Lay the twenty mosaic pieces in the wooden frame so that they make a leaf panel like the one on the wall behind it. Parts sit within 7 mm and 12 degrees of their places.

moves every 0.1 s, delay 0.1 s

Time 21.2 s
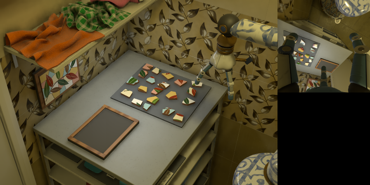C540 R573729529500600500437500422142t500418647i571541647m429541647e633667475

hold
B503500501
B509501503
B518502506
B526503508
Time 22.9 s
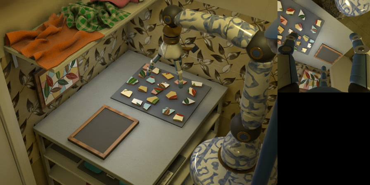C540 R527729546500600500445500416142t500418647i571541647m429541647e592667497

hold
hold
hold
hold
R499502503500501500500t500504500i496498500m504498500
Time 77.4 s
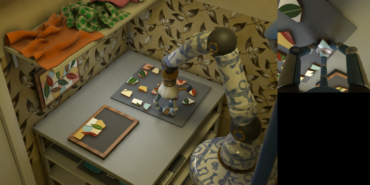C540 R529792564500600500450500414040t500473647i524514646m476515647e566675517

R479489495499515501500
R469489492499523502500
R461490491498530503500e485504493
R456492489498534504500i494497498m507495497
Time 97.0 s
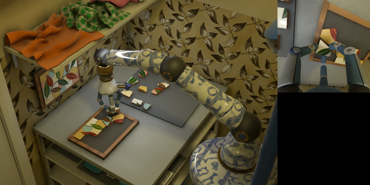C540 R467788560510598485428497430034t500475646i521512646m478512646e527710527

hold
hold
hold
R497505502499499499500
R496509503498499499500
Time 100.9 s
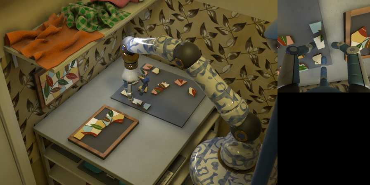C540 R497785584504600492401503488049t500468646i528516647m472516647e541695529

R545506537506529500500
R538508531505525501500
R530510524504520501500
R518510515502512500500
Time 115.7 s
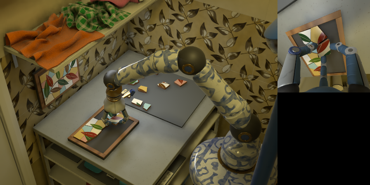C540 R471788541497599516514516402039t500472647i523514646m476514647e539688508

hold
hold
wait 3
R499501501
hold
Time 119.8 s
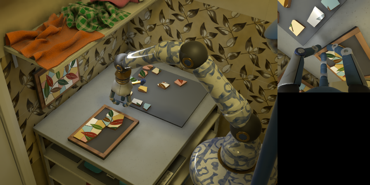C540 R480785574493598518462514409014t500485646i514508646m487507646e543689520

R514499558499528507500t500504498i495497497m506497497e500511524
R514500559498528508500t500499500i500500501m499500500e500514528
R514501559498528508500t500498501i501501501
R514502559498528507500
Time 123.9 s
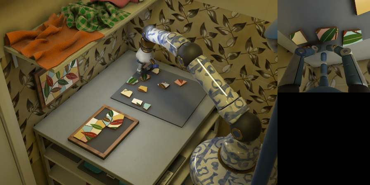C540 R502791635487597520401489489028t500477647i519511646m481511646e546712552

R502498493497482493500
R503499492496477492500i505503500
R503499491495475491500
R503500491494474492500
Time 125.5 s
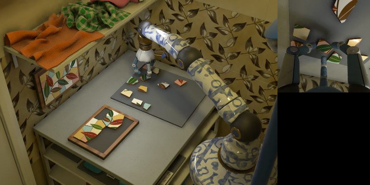C540 R505792627500600499431500427048t500468647i528516647m473516647e547722558

R499510499t500503500i498499500m503498500
R499507499t500505500i496498500m505497500
R499504500t500505500
Rt500505500i496498500m501500500
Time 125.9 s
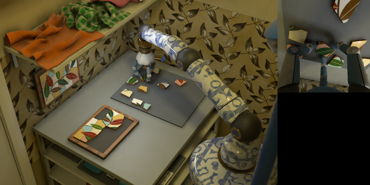C540 R505796627500600499431500428042t500471647i526515647m475514647e546723559

Rt500500499i496498500
Rt500503499i497498499m505497498
Rt500505498i495496498m509495497
Rt500505499i496498498m507496498
hold
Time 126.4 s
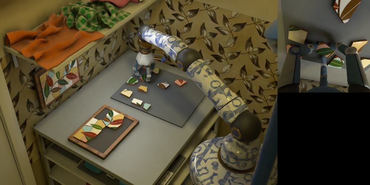C540 R505796627500600499431500428038t500473646i524513647m477513647e546723559

hold
R499499499
R499496499
R499492500
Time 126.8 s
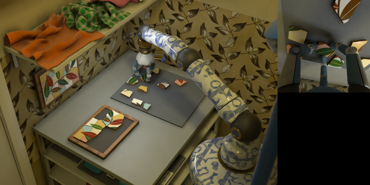C540 R505795627500600499431500428038t500473647i524514646m477513647e546723558

R498490499500501500500
R497489495500502500500e497493493
R494489489501504500500e496485489
R489489476502509500500e494471479
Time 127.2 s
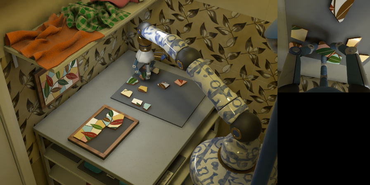C540 R504791625500600500428500430038t500473647i524514646m477513647e545719556

R484489463502515499500
R480490451502519499500
R477492445503522500500i494497498m507496497
R476494443503523500500t500505498i493497498m507495497
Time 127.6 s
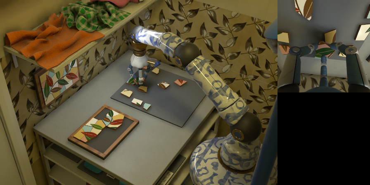C540 R496787606501600504412503452038t500473647i524514646m477513647e541703539

R476495442503523500500m508495497
R476497443503523501500
R476497442503523501500
R475499443503523501500
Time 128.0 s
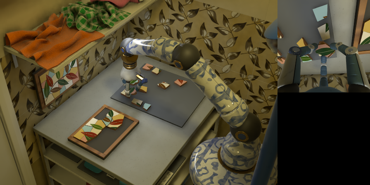C540 R486785581502600509401503485038t500473646i524514646m477513647e537694521

R475500442503523502500
R476501442503523502500e493496461
R476501442502523502500e493499461
R476503443503523502500
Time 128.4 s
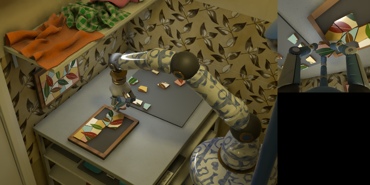C540 R474785553503599513403500524038t500473646i524514646m477513647e534692503

R477505446503522502500
R480507453502518502500
R484508464502514502500
R489508477501510502500
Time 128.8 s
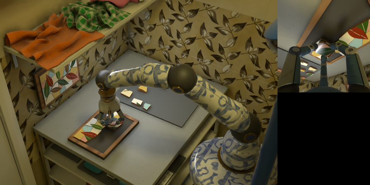C540 R467787535504599517412496548038t500473646i524514646m477513647e531695491

R494508487500505501500
R497505495t500504499i494497498m506496498
R498502498500500500500t500503499i495497498m505497498
hold
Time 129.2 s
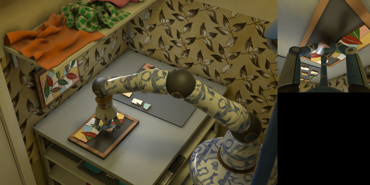C540 R466789533504599516414495550038t500473646i524514646m477513647e530696489

R499501500
Ri495498498
R499504500
R500508500500499500500
R500510500
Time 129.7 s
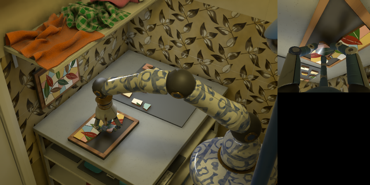C540 R466790533504599516413495550038t500473646i524514646m477513647e529696489

R499511500
R498509499
R498506500
R498503501500501500500
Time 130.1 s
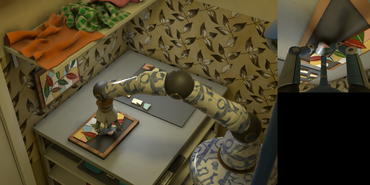C540 R466794533504599516413495549038t500473646i524514646m477513647e528697489

R498501502500503500500t500503499i496498499m504498499
R498501501t500501500i499499500m501499500
Rt500499500i501500500m499500500
Rt500498500i501501500m499501500
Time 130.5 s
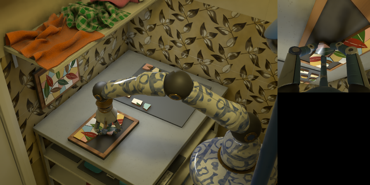C540 R466794533504599516414495552039t500472647i525514646m477513647e528698489

Rt500498500i501501500m498501500
Rt500498500i501501500m498501500
Rm498501500
hold
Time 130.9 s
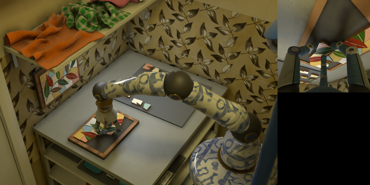C540 R466794533504599516414495552043t500470647i526515646m475514647e528698489

hold
Rm499501500
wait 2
R499499500t500499500i501501500m499501500
R499497500
R499493500t500499500i501501500
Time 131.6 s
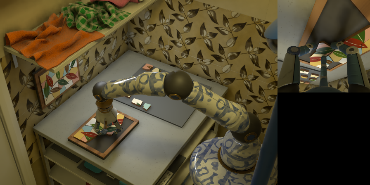C540 R466794533504599516414495552046t500469647i527515646m473516647e528698489

R499490500t500501500i499500500m501500500
R501489503500498500500t500501500
R503490508499495499500i499499500
R510491520497487498500
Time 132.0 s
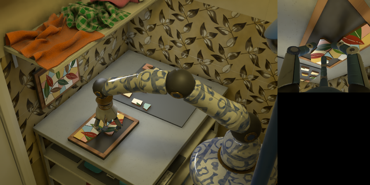C540 R467789534503599516413495550046t500469647i526516646m473516647e530695490

R516491532496480497500
R522493542495474497500e513488529
R525496546495470497500
R527499548495468497500
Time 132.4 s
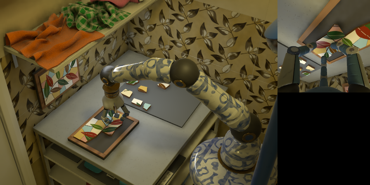C540 R475786549502599511402500519045t500470647i526515646m474516647e535690502

R527502549495468498500
R526504548495469499500
R525506546495470499500
R521509539496474499500
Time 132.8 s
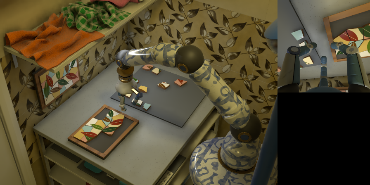C540 R487786569501600503404502472045t500470647i526515646m474516647e541690519

R516511530497480500500
R510511518499488500500
R504509509500494500500
R500505503
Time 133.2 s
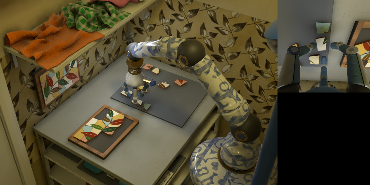C540 R494790580500600499414500449045t500470647i526515646m474516647e542692527

hold
R499501500
hold
R499502499
R499506499500500499500
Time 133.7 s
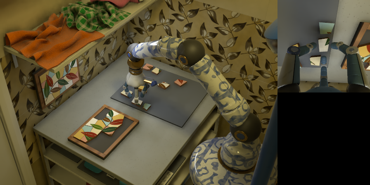C540 R494791581500600500414500448045t500470647i526515646m474516647e542693527

R499511500
R499513500
R499511500t500503500i498499500m503498500
R498507500t500505500i496498500m505497500
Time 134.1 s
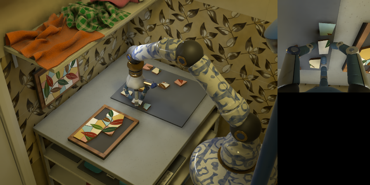C540 R494795581501600500415501448045t500470647i526515646m474516647e541694528

Rt500505500
R499502499t500505500i496498500m505497500
Rt500501500i499499500m501499500
Rt500504498i495497498m505496497
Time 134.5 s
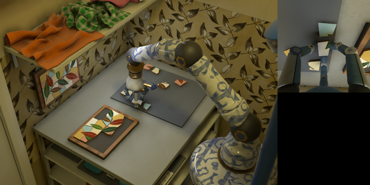C540 R494796581501600500415500448037t500474647i523514647m477513647e541695528

Rt500505497i493496497m507495496
Rt500507498i492495497m508495497
hold
R499500500
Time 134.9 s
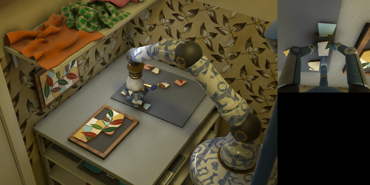C540 R494797581501600500415500448035t500475646i522513646m478512646e541695528

R499498500t500506498
R499496500
R499493500
R498490499e501496496
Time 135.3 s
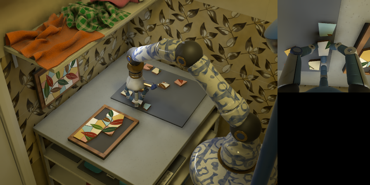C540 R494795581501600500415500448034t500475647i522513646m479513646e541694528

R498488497500503500500
R497489494500507500500
R495489487499515501500
R493489480499522502500
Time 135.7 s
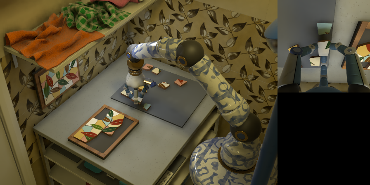C540 R494790579500600499411500455034t500475647i522513646m479513646e542691524

R491490475499528503500
R490493472498532503500
R490495471497533503500
R490496471497533503500
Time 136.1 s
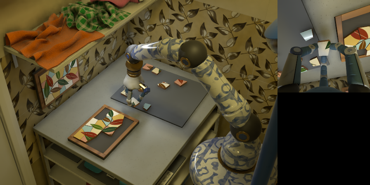C540 R489786566495600498400495503034t500475647i522513646m479513646e543687516

R490497471497534502500
R490499471496534502500
R490500470496533502500e502495479
R490501470496533503500e502495479
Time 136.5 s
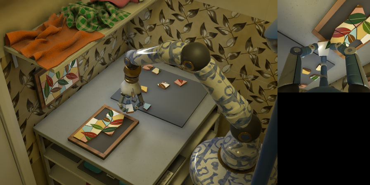C540 R486785555490600497412493546034t500475647i522513646m479513646e544684507

R490503471495533503500e502496482
R491504473494531502500
R491506476495527501500i494495498m507497498
R493508480496522501500
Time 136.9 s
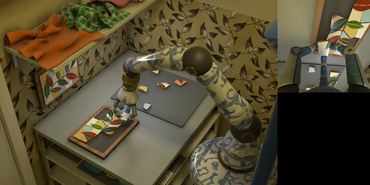C540 R481786542485599496447496585034t500475647i522513646m479513647e544683499

R495509487498514501500
R497508493499507501500
R498505498499503500500
hold
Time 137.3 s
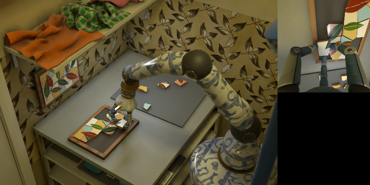C540 R480789538483599496460497592035t500475647i523513647m479513647e543684497

R499501500500500500500
Ri493495497m506495497
hold
hold
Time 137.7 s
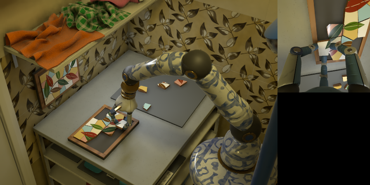C540 R480789539483599496460497592034t500475647i523513647m479513647e543684497

R499504500499501500500
R499507500499502501500
R499509500
R499509499
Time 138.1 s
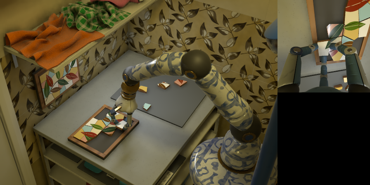C540 R480791539482598495462498592034t500475647i523513646m479513646e542684498

R499508499
R499505500
R499503500
Rt500505498i495497498m504497498
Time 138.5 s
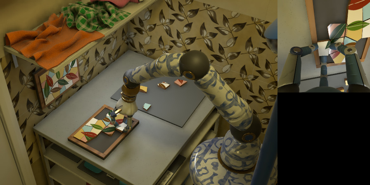C540 R480794539482598495462498592034t500475647i523513646m479513646e541685499

R498501499t500502499i498499499m501499499
Rt500499500i501500500m499500500
Rt500499500i501500500m499501500
R499501500t500498500i502501500m499501500
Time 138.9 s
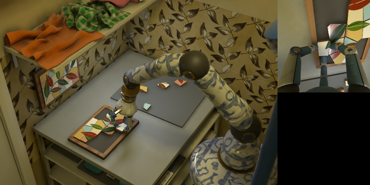C540 R480794538482598495462498592037t500474647i524513647m478513646e541685498

Rt500498500i502501500m498501500
Rt500497500i503501500m498501500
Ri501500500m498501500
hold
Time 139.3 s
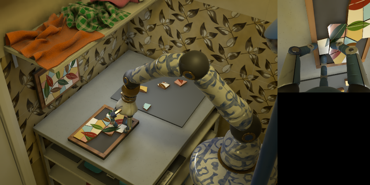C540 R480794538482598495462498592043t500470647i526514647m475515647e541685499

hold
R499499500t500499500i500501500m499501500
R499496500
R499493500t500499500m498501500
R499490500t500498500i502501500m497501500
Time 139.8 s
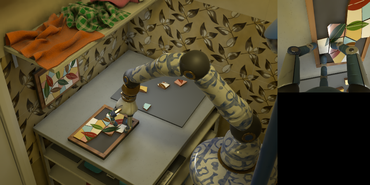C540 R480791539482598495462498592045t500469647i526515647m474516647e542684498

R501490503500499499500t500497500i503501500m497501500
R505491509500496499500
R512492522501492499500
R520492533503488498500
